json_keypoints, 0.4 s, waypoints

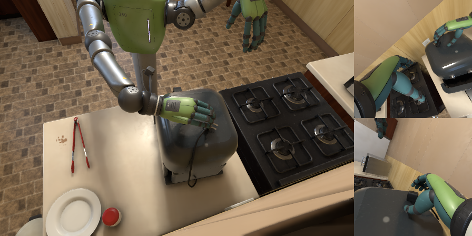R 619 312 352, -14 67 -73, 22 74 64, 62, tips 15 8 124, 21 85 126, 4 86 125, -12 86 122, -28 88 110. L 403 402 492, 0 0 -100, -90 -43 0, 96, tips 15 12 123, 21 -106 124, 4 -106 125, -13 -107 122, -28 -104 102. Camera 954 230 876, -52 1 -86, -8 100 6
{"right": {"points": [635.5, 231.5, 439.6, 609.6, 281.7, 326.0, 628.0, 342.4, 378.4], "thumb": [15.0, 8.0, 124.5], "index": [20.9, 84.9, 125.7], "middle": [3.8, 85.6, 125.4], "ring": [-12.1, 86.1, 121.6], "little": [-27.5, 88.0, 109.6]}, "left": {"points": [402.9, 402.0, 611.9, 350.6, 377.0, 491.9, 455.2, 427.1, 491.9], "thumb": [15.0, 11.9, 123.1], "index": [21.1, -105.6, 124.2], "middle": [4.0, -106.2, 125.3], "ring": [-12.6, -106.9, 121.5], "little": [-28.2, -104.3, 102.2]}}

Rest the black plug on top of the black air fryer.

{"right": {"points": [636.2, 226.9, 442.9, 610.0, 277.9, 329.8, 628.2, 338.1, 382.5], "thumb": [15.0, 7.4, 124.6], "index": [20.8, 85.1, 125.7], "middle": [3.8, 85.8, 125.6], "ring": [-12.1, 86.3, 121.7], "little": [-27.8, 87.3, 109.5]}, "left": {"points": [402.9, 401.9, 612.0, 350.6, 376.8, 492.0, 455.2, 426.9, 492.0]}}
